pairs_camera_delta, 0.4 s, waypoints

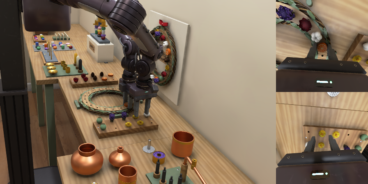R 15 87 1253, -7 91 40, -84 16 -51, 42. L -51 59 1434, -7 91 40, 54 37 -76, 33. Base. Camera 664, 7 -91 -40

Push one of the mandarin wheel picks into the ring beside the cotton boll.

R: position x=+0 y=+0 z=+0 | L: position x=+0 y=-1 z=+0 rotation rx=+0.0 ry=-0.3 rz=+0.0 grip=+11 | base forward=+0 left=+0 turn_left=+0.0
